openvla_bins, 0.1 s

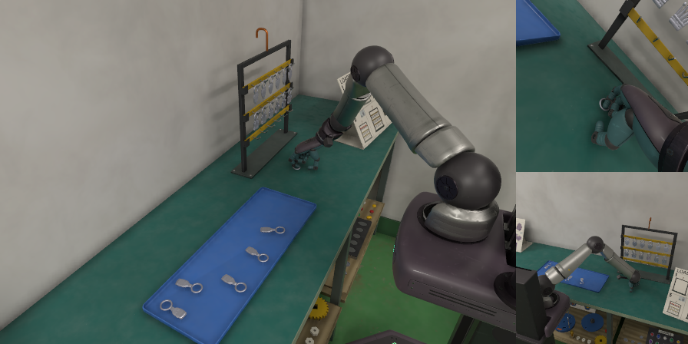R 172 -10 1352, 1 84 54, -96 -15 24, 16, tips 17 25 106, 17 69 108, 6 44 74, -10 40 66, -21 39 60. Base. Camera 1496, -1 -84 -54

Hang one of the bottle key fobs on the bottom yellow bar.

141 131 123 128 132 131 42 128 128 128 128 127 128 128 128 128 128 128 128 128 128 128 128 128 128
